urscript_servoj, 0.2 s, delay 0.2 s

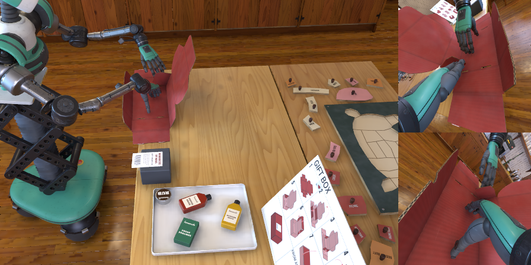R joints 63 29 -65 77 83 -56 -51, 563 -30 814, 15 1 -99, 13 99 3, 96, tips 15 -15 121, 21 106 124, 4 107 125, -13 107 121, -28 103 103. L joints 34 35 -19 89 68 -75 -43, 547 209 835, 3 -5 -100, -53 85 -6, 26, tips 55 -104 74, 30 -140 101, 4 -150 107, -18 -144 98, -40 -123 85. Torso joints 245. Base. Camera 715 -1466 1892, 4 75 -66, 100 -6 -1
servoj([1.0978, 0.5007, -1.1370, 1.3439, 1.4409, -0.9761, -0.8840]) # right
rq_move(0) # right
set_thumb([0.015, -0.015, 0.121]) # right
set_index([0.021, 0.106, 0.124]) # right
set_middle([0.004, 0.107, 0.125]) # right
set_ring([-0.013, 0.107, 0.121]) # right
set_little([-0.028, 0.103, 0.103]) # right
servoj([0.6008, 0.6094, -0.3231, 1.5502, 1.1881, -1.3058, -0.7525]) # left
rq_move(186) # left
set_thumb([0.055, -0.104, 0.074]) # left
set_index([0.030, -0.140, 0.101]) # left
set_middle([0.004, -0.150, 0.107]) # left
set_ring([-0.018, -0.144, 0.098]) # left
set_little([-0.040, -0.123, 0.085]) # left
set_torso([0.245])
set_base([0.000, 0.000, 0.0000])

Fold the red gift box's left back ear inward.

servoj([1.1017, 0.4849, -1.1499, 1.3208, 1.4269, -0.9814, -0.8754]) # right
set_thumb([0.016, -0.017, 0.120]) # right
set_middle([0.002, 0.109, 0.126]) # right
set_little([-0.028, 0.104, 0.103]) # right
servoj([0.5801, 0.5288, -0.4324, 1.7013, 0.8738, -1.2690, -0.3065]) # left
rq_move(179) # left
set_index([0.028, -0.143, 0.098]) # left
set_middle([0.004, -0.154, 0.101]) # left
set_little([-0.040, -0.123, 0.086]) # left
set_base([0.000, 0.000, 0.0001])
